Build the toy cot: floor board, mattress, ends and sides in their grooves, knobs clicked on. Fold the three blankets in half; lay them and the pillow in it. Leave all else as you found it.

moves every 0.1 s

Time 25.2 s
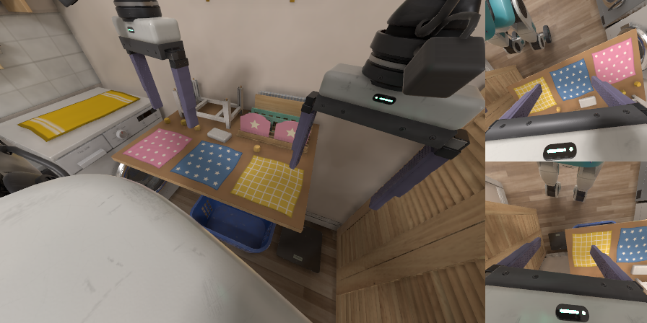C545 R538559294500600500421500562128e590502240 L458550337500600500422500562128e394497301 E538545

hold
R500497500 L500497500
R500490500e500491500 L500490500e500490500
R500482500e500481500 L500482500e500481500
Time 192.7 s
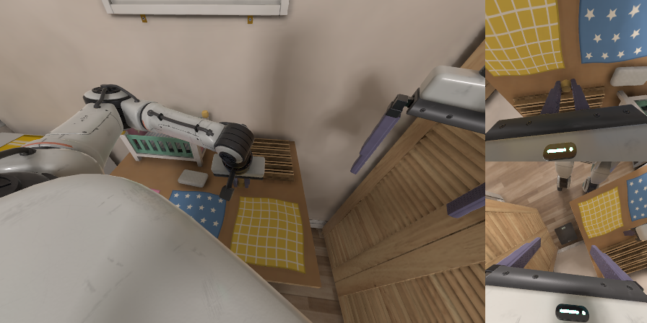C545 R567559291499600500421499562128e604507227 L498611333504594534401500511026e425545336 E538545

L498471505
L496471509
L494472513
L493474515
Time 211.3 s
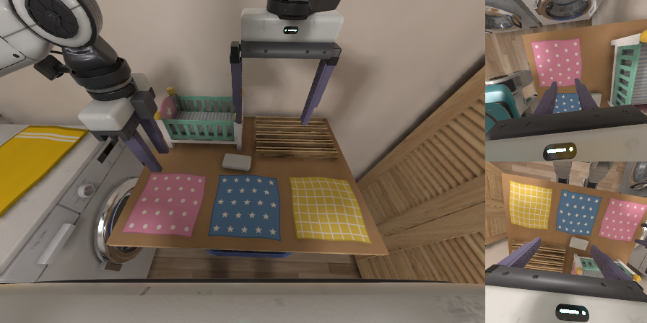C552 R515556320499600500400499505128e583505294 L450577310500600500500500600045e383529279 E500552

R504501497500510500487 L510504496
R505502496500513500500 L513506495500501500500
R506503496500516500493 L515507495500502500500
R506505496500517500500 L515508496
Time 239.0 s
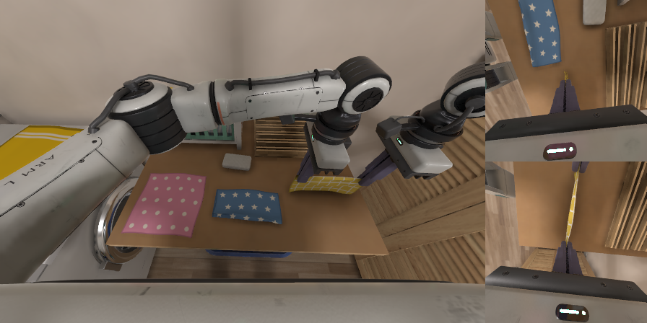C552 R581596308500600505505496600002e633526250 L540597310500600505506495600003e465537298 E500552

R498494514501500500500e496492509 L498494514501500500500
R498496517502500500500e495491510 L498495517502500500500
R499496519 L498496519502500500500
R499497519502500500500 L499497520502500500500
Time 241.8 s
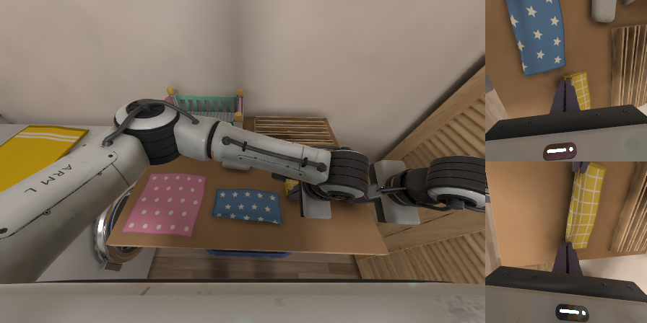C552 R580615303501594534505466594002e637535236 L538615306502594534506466594003e464544298 E500552

hold
L500500500
R500500500501500500500
hold
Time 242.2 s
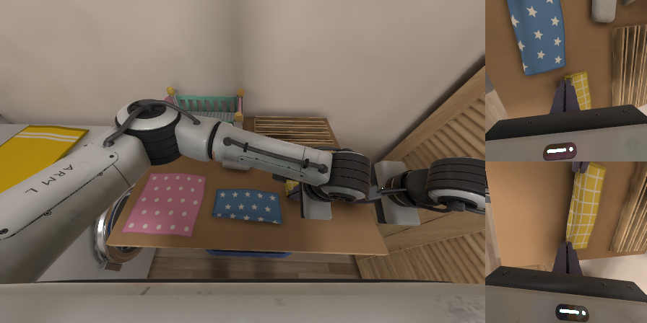C552 R580615303501594534505466594002e637535235 L538615306501594534506466594003e464544298 E500552

hold
R500500500500500500513 L500500500500500499513
hold
R501499500
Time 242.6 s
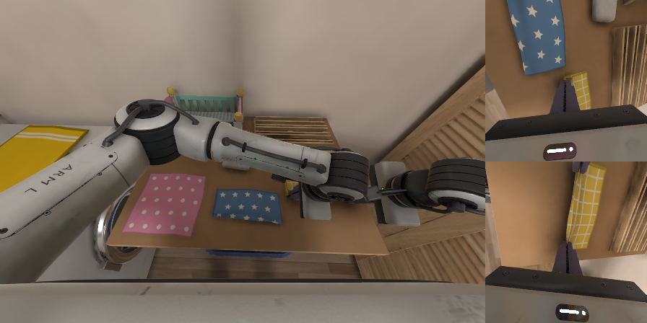C552 R580615303501594534505466594008e637535235 L538615306502594534506466594013e464544298 E500552

hold
R500499500500500500515 L500499500500500500514
hold
R500498500500500500504 L499498500500500500505
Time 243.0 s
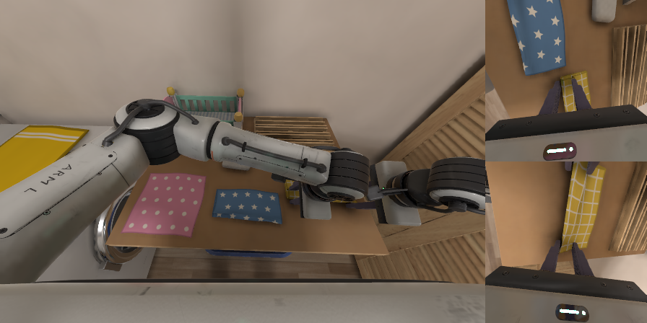C552 R580615303501594534505466594034e637535235 L538615306502594534506466594034e464544298 E500552

hold
R500499500 L500499500
R500496501499500500500 L501496500
R500491501498500500508 L500491500498500501507
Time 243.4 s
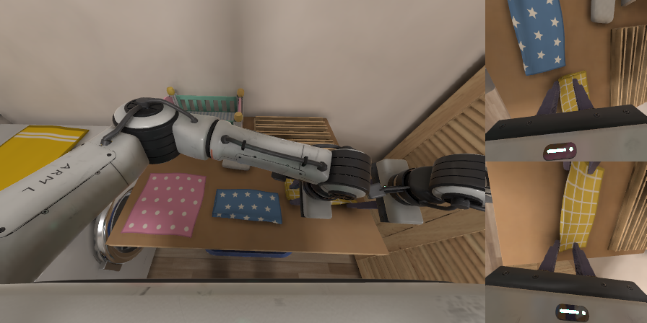C552 R580613303501594533505467594042e637535235 L538613306502594534506466594041e463543298 E500552

R499485500496500500500 L499485500496500501500e499491501
R498480500494500500504 L498480500494500500504e497489502
R495480500493500500500 L496479501493500500500e494490503
R492482500492500500500 L492481500492500501500
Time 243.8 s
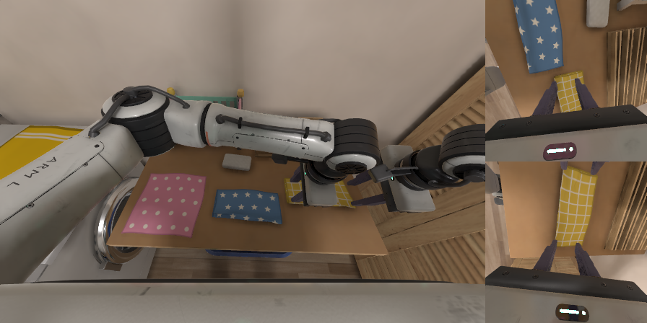C552 R578605303501597525505475597046e636532239 L537605306501597525506475597046e462540299 E500552

R484484501491500501500 L484484501491500501500
R476487501491500501500 L476487502491500500500
R480492501494500500500 L480493501494500500500
hold
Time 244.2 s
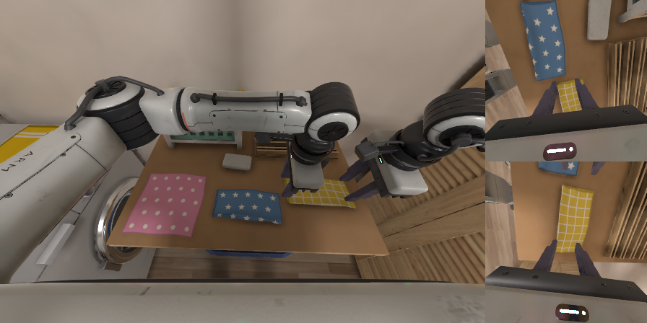C552 R571600303501599514505486599046e633527251 L529600306501599514506486599046e454539301 E500552

hold
L501500499
R499500500
R496499500499500500500 L496499500499500500500
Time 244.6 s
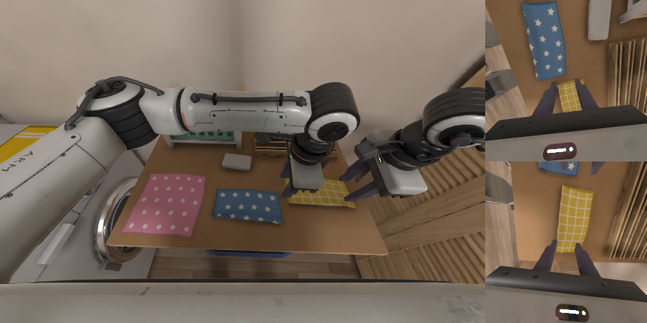C552 R570600303500599514505486599046e632527252 L529600306501599514506486599046e454539301 E500552

R493499500498500500500 L493499500498500500500
R487498500496500500500 L487498501497500500500
R481497500495500500500 L481497501495500500500
R475498501496500500500 L476498500495500500500
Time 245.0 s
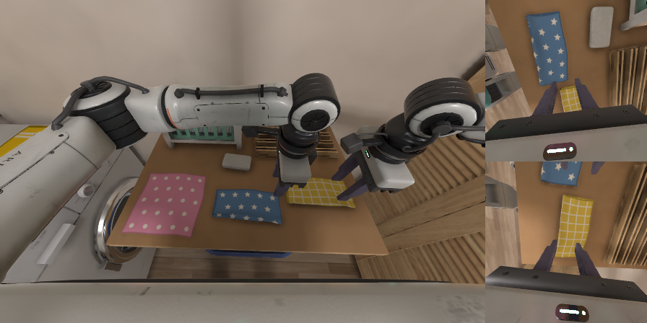C552 R564599303501600509506491599046e629524259 L522599306501600509506491599046e448539302 E500552

R471499501497500501500 L471500500497500501500
R469500500 L469500500498500501500
R469500500499500500500 L469500500
R468500500e478490527 L469500500499500500500e469498498
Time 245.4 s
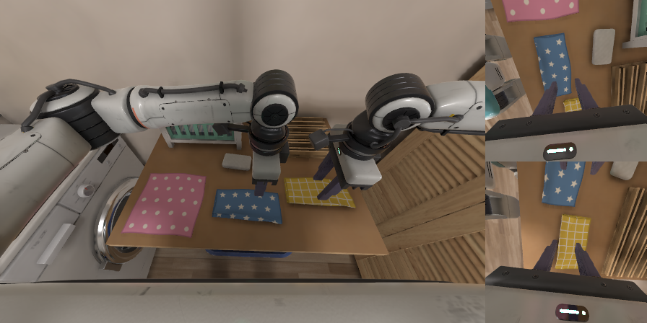C552 R552599303500600506506494600046e620521272 L510599306500600506506494600046e435541303 E500552

R468500500e478491525 L468500500
R468500500499500501500e476494524 L468500500
R468501500e475495523 L468500500499500501500
R468501500 L468501500
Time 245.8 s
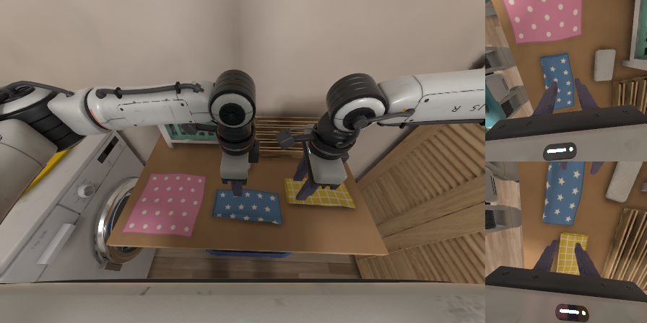C552 R536600303500600505506495600046e609518283 L494600306500600505506495600046e421540301 E500552

R468500500 L468501500499500500500
R468500499499500501500 L468501499498500500500
R468501499 L468501499
R468501499 L468501499
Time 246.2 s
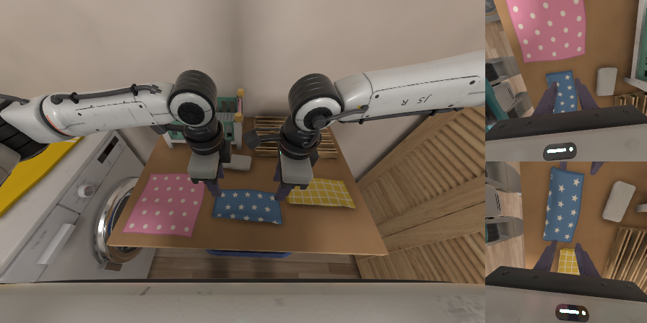C552 R524600303500600504506496600046e597517292 L482600306501600504506496600046e407541296 E500552

R468501499499500500500 L468500499499500501500
R469501499 L469500499
R469501499e469499511 L469501500
R469501499e470498509 L469502499499500500500
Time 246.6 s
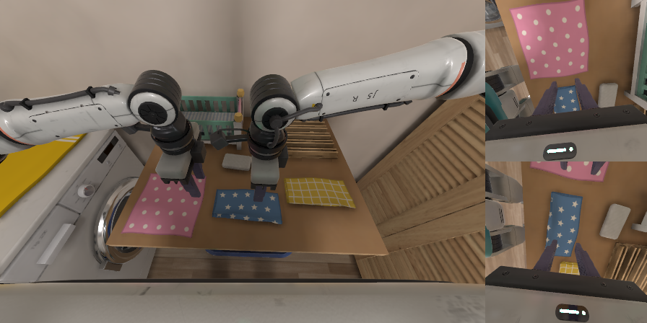C552 R510600303500600502506497600046e583517298 L468600305500600503506497600046e395541289 E500552

R469501499e471500508 L469502499
R469501499499500501500e471502507 L469501499499500501500
R470501499 L470501499499500501500
R470501499 L470502499
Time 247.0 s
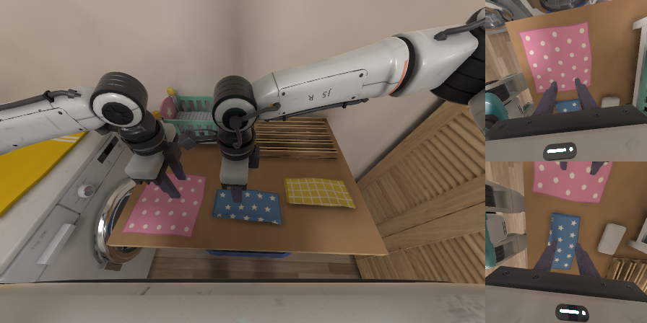C552 R494601302500600501506499600046e569517301 L453601305500600502506498600046e384541280 E500552

R470502499 L470502499499500500500
R470502499499500500500 L470501499
R471502499 L471502499
R471503499 L471503499499500501500
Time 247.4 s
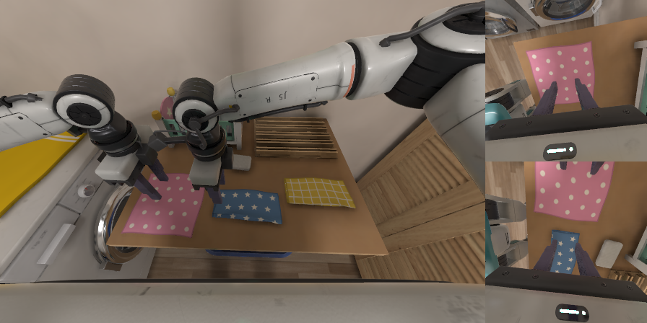C552 R481602301501600500506500600046e556519302 L440602304500600501506499600046e375541269 E500552

R471504499500499501500 L471504499
R469507498 L469508499
R468512498 L467512498500500500500
R471518499 L471517498
